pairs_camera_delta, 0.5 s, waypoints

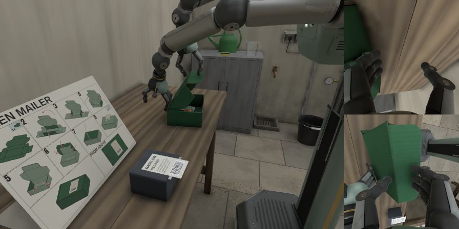R 89 -195 967, 23 90 38, 96 -14 -24, 45, tips 0 -32 145, 23 30 147, 0 31 146, -23 30 147. L -77 -58 1037, -13 70 70, -97 -25 6, 90, tips 0 55 145, 23 -53 146, 0 -53 147, -23 -53 147. Base. Camera 460, -1 -90 -43

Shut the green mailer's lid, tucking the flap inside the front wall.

R: position x=+3 y=+4 z=+3 rotation rx=+0.4 ry=-0.5 rz=+1.7 grip=+1 thumb thumb_x=+0 thumb_y=-1 thumb_z=+0 index index_x=+0 index_y=+0 index_z=+0 middle middle_x=+0 middle_y=+0 middle_z=+0 ring ring_x=+0 ring_y=+0 ring_z=+0 | L: position x=+0 y=+0 z=+0 grip=+1 thumb thumb_x=+0 thumb_y=+0 thumb_z=+0 index index_x=+0 index_y=-1 index_z=+0 middle middle_x=+0 middle_y=+0 middle_z=+0 ring ring_x=+0 ring_y=-1 ring_z=+0 | base forward=+0 left=+0 turn_left=+0.0
